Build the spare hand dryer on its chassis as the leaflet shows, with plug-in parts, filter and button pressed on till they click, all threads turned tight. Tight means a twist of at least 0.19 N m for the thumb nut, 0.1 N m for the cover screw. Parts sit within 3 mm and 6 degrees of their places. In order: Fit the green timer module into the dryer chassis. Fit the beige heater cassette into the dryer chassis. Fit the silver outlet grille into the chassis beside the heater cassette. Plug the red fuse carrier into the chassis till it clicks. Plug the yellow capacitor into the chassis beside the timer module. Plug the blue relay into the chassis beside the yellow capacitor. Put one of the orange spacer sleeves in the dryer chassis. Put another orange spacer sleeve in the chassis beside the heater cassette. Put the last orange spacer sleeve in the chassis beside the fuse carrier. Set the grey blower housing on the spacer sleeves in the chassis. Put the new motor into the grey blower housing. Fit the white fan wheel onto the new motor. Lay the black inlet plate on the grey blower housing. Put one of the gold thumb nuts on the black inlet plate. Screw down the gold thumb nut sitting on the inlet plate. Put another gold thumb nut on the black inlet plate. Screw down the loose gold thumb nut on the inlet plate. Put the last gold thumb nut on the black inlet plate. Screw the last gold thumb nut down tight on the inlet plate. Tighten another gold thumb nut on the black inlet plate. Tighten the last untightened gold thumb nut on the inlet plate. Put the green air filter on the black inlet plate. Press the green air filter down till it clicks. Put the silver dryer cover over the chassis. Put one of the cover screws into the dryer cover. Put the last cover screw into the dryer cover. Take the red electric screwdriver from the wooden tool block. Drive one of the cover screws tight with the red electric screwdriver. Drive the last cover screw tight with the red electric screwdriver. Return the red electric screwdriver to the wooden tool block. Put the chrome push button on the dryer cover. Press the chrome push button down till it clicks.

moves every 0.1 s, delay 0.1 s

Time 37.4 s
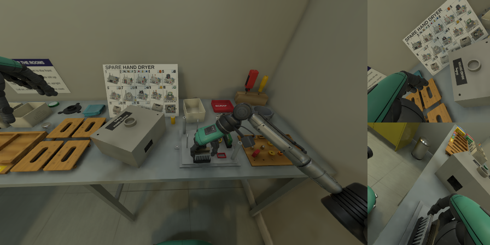C541 R522604323502600498400502496042t514509624i517586625m506545563r490543556l478542551e600581271 L407544316500600499505499400096t515512623i521394624m504394625r487393622l472396602e374531223

R509464501501505500500i499502500m500500506r500498506l500498505
R519457502502510500500t501500500m500500506l500500504
R533462503504516499500i499498500m500499505r500500503l500499503
R545473504506521499500m500499504r500500502l500500502
R552485506507525498500r500500502
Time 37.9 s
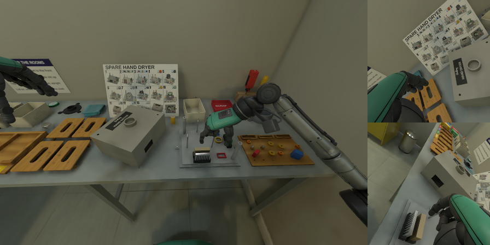C541 R535585325502600504402501519048t515504624i515590626m506543573r490540563l478540557e610573267 L407544316500600499505499400096t515512623i521394624m504394625r487393622l472396602e374531223

R555496506507527498500r500500502l501500502
R555506507506527497500r500500502
R554513507506527496500
R551519507506526495500l500500501e520475458
R548524506505524495500e511488464
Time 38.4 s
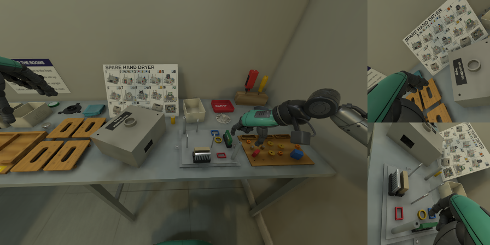C541 R562587329511599513420501560048t515504624i515589626m506543574r490540566l479540559e624563248 L407544316500600499505499400096t515512623i521394624m504394625r487393622l472396602e374531223

R544530506504522495500e502505471
R537534505503519495500
R525531503502512496500
R513526501501506498500
R505515500500503499500
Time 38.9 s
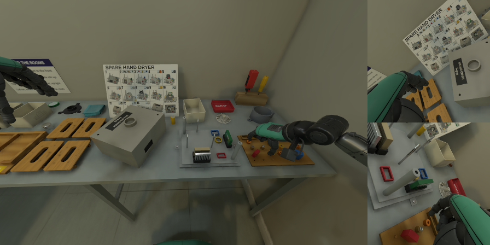C541 R581603332522597514444501583048t515504624i515589626m506543574r490540566l478539560e625565233 L407544316500600499505499400096t515512623i521394624m504394625r487393622l472396602e374531223

hold
hold
hold
R499508499501499499500t500505500i500496500
R499515500501498499500
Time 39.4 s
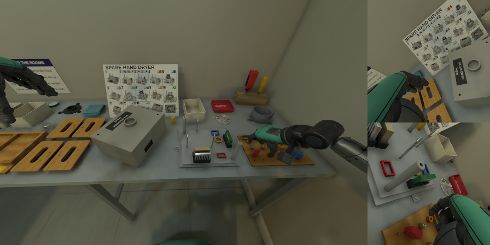C541 R582605332523596514444501583048t515504624i515589626m506543574r490540566l478539560e625565232 L407544316500600499505499400096t515512623i521394624m504394625r487393622l472396602e374531223

R500516500i500496500
R500511500501499500500t500504500i500496500
R500507499t500504500i500495500
Rt500504500
Rt500504500i500495500
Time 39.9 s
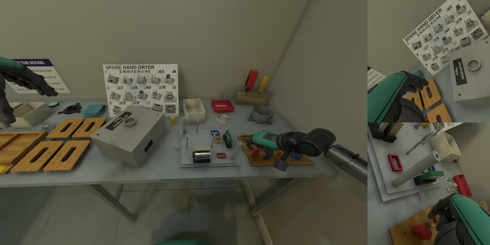C541 R582611332523596515443501582037t515511624i515582626m506543574r490540566l478539560e624567231 L407544316500600499505499400096t515512623i521394624m504394625r487393622l472396602e374531223

Ri500495500
Rt500503500i500495500
Rt500504500i500495500
Rt500504500i500495500
Rt500504500i500494500
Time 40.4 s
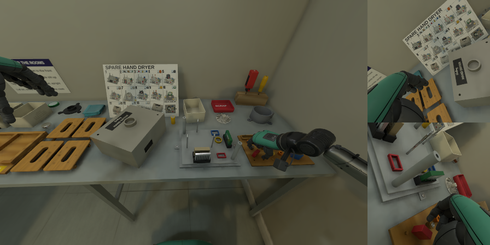C541 R582611332523596515443501582028t515516624i515575626m506543574r490540566l478539560e624568231 L407544316500600499505499400096t515512623i521394624m504394625r487393622l472396602e374531223

Rt500504500i500494500
Rt500504500i500494500
Rt500504500i500494500
Rt500505500i500494500
Rt499505500i500494500
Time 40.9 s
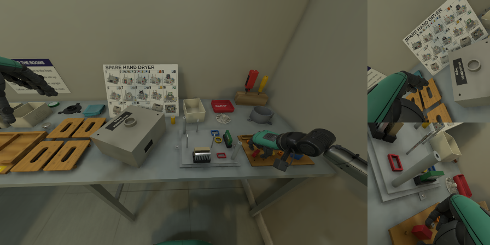C541 R582611332523596515443501582017t515523625i515565626m506543574r490540566l478539560e624568231 L407544316500600499505499400096t515512623i521394624m504394625r487393622l472396602e374531223

Rt500505500i501494500
Rt500505500i501494500
Rt500505500i501494500
Rt500505500i501494500
Rt500505500i501494500
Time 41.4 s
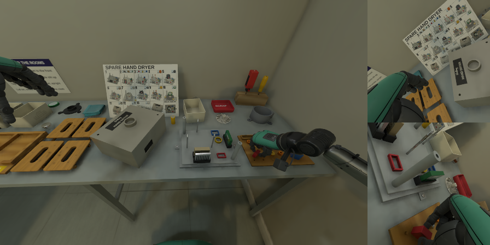C541 R582611332523596515443501582006t515529625i516557626m506543574r490540566l478539560e624568231 L407544316500600499505499400096t515512623i521394624m504394625r487393622l472396602e374531223

Rt500507498i501492497
Rt502522492i504477489m500500498r500500498l501500498
Rt504536483i507465479m500500497r500500497
Rt506540479i509463475m500500497l501500497
Rt506541479i509462475m500500497r500500497
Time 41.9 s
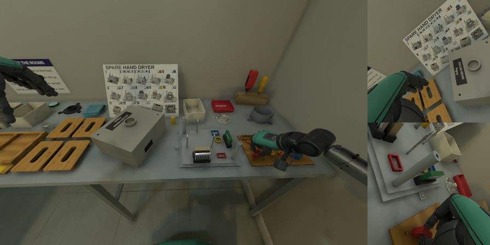C541 R582611332523596515443501582002t514532624i516554625m506544572r490540564l479540558e624568231 L407544316500600499505499400096t515512623i521394624m504394625r487393622l472396602e374531223

Rm500500497r500500497l500500498
Rt506539480m500500497l500500498
Rm500500497r500500497l500500498
hold
Rm500500497r500501497l500501498
R500498500
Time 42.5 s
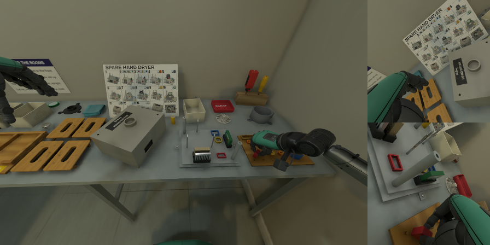C541 R582611332523596515443501582002t514532624i516554625m506544567r491540559l479540554e624568231 L407544316500600499505499400096t515512623i521394624m504394625r487393622l472396602e374531223

R500488500
R497476500500501500500m500501498r499501498l500501498
R489463500500504500500
R481453500499507500500
R474453499499511500500t507539479r500502499e503486531
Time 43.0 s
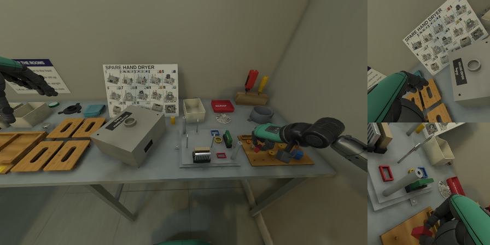C541 R578599332524596514446501584002t514532624i516554625m507545564r490542556l478541551e625565233 L407544316500600499505499400096t515512623i521394624m504394625r487393622l472396602e374531223

R471457499500513500500e489510539
R465460500500515500500e474532551
R459462500500517500500e464530564
R453472500500520499500e460515568
R448486499500522499500e458502564
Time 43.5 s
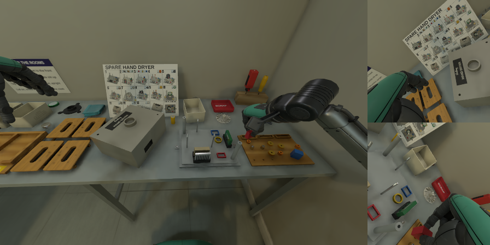C541 R557576331527596506476501597002t514533624i516555626m507545563r490543556l478541551e612572264 L407544316500600499505499400096t515512623i521394624m504394625r487393622l472396602e374531223

R455509499500519500500e470496543
R471536499500512500500e485504514
R487553498500506500500e497514492
R496557498e504516481
R500549499e506512481
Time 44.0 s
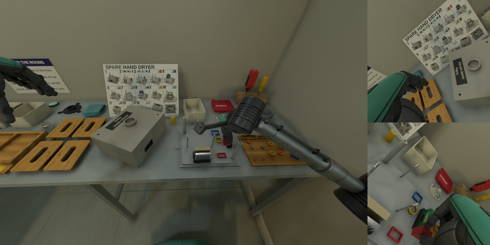C541 R544591330528596501496500600002t514533624i516555626m507545563r490543556l478541551e604574273 L407544316500600499505499400096t515512623i521394624m504394625r487393622l472396602e374530223

R500536499e504508486
R500521499e502504492
hold
R500501500
hold
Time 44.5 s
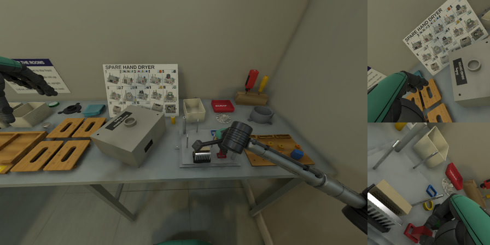C541 R544605330528596501496500600002t514533624i516555626m507545563r490543556l478541551e606578267 L407544316500600499505499400096t515512623i521394624m504394625r487393622l472396602e374531223

hold
R500499500500501500500
R500499500501502501500t508538480m500500499
R500499500502503501500
R500499500503503500500
R500500500503503500500
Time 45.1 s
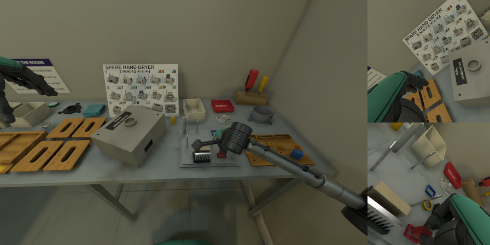C541 R544605330527596503499497600002t515533624i516555626m507545563r490543556l478541551e606578267 L407544316500600499505499400096t515512623i521394624m504394625r487393622l472396602e374531223

R500501500503503500500
R500503500
R500506500
R500507500
R500506500
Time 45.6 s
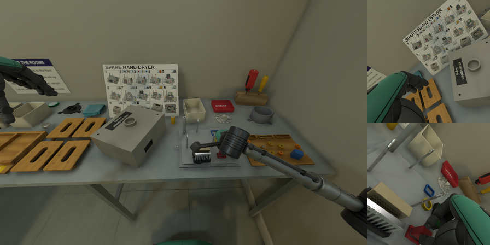C541 R544607330527596505502495600002t515533624i516555626m507545563r490543556l478541551e605579266 L407544316500600499505499400096t515512623i521394624m504394625r487393622l472396602e374531223

R500504500
hold
R500503500
hold
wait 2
R500504499501500500500t508542477i510458471
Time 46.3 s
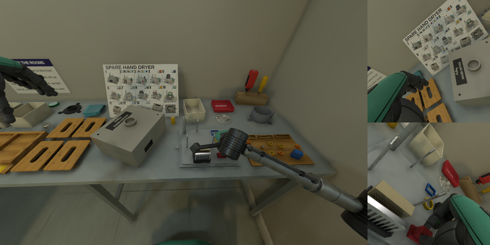C541 R544608330528596505502494600002t515533624i516555626m507545563r490543556l478541551e605580266 L407544316500600499505499400096t515512623i521394624m504394625r487393622l472396602e374531223

R499506498t508542476i510458470
R499508497502500500500i510457470
R500510497
Rt509539478i511454468
Rt510536480i512452466
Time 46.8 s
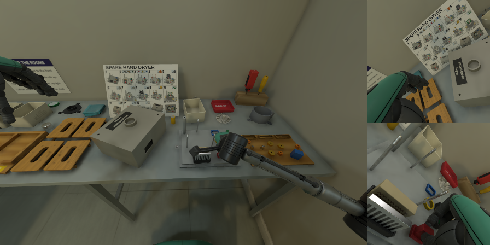C541 R543609330528596508502491600000t513538622i516559626m507545563r490543556l478541551e606580265 L407544316500600499505499400096t515512623i521394624m504394625r487393622l472396602e374531223

Rt509534482i512450465
hold
R501506498499500500500
hold
R501507498
R501508497500500500500t510532483
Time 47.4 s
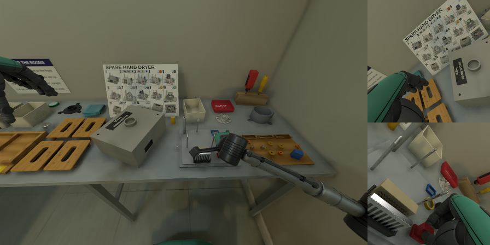C541 R543609330527596509502491600000t513539622i515560627m507545563r490543556l478541551e606580265 L407544316500600499505499400096t515512623i521394624m504394625r487393622l472396602e374531223

R501510496
R501511495500500500500
R501512495500500500500t507535479i511450468
hold
hold
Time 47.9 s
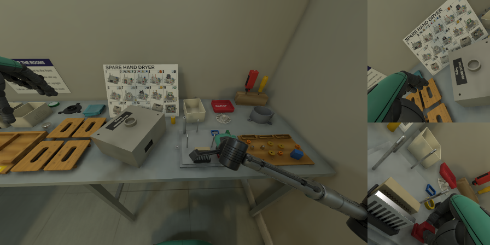C541 R543610329527595512502487599000t512543620i515564627m507545562r490543556l478541551e607580263 L407544316500600499505499400096t515512623i521394624m504394625r487393622l472396602e375531223

Rt509531481
hold
R501509498
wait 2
R501506499497500500500
R502504501496500500500
R502501502495500500500
